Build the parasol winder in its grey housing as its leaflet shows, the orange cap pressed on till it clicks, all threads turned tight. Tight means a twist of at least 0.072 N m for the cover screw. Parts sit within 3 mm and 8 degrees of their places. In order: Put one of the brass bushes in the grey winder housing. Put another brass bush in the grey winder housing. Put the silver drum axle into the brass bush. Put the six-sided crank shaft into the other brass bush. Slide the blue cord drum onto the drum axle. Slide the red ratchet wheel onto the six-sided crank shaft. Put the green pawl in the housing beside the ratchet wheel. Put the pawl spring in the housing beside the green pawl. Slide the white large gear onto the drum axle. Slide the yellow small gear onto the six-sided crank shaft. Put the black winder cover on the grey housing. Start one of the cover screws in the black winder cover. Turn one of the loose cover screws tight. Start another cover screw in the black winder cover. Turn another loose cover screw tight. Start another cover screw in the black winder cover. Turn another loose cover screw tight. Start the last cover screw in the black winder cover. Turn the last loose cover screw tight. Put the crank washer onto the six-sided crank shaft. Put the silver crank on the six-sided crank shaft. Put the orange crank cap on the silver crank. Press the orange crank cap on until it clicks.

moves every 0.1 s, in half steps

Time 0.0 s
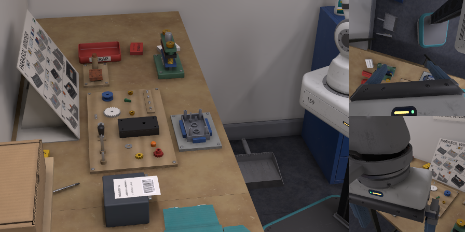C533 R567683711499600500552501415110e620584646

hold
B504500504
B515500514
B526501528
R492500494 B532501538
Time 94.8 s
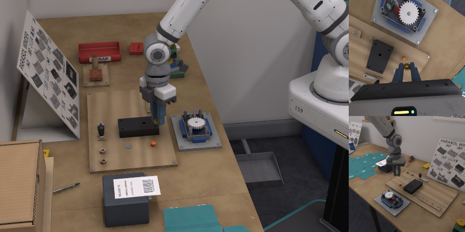C533 R495739603500600500570500429018e554610609

R572482573500418500500
R571488574500420500500
R570494572500424500500
R563504565502434499500
R556512555502446499500
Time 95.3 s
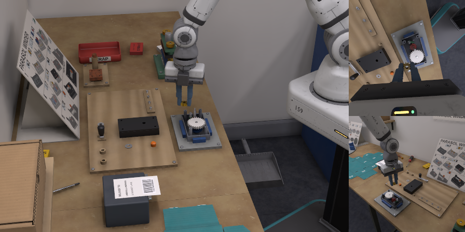C533 R514737622499600500600501491018e564601620

R540520540502462499500
R526524525500474500500
R514524514499484498500
R505520506500490500500
R501512502
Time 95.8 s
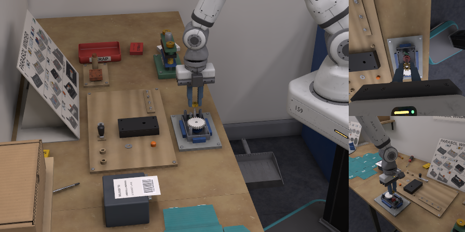C533 R520743629500600500599500515018e563602624

R500506500
hold
hold
R500500500
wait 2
R500506500
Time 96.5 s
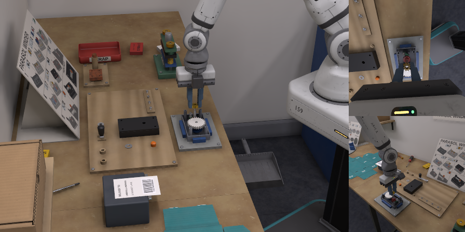C533 R520744629500600500599500515018e562603624

R500510500
R499512498
R499510498
R500510500
R500512500
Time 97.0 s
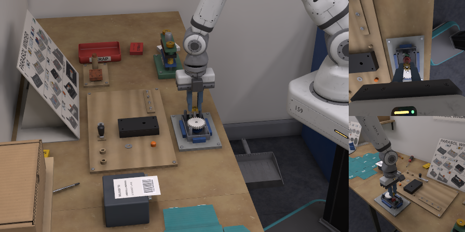C533 R520747629500600500599500515018e560605624

R500520500
R500528500
R500526500
R500520500
R500514500
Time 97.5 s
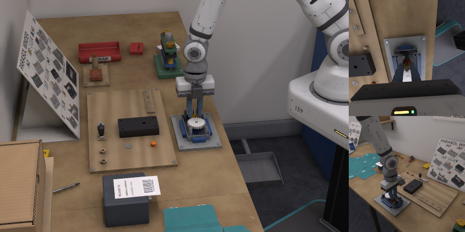C533 R520753629500600500599500515018e556609625

R500508500
hold
hold
hold
hold
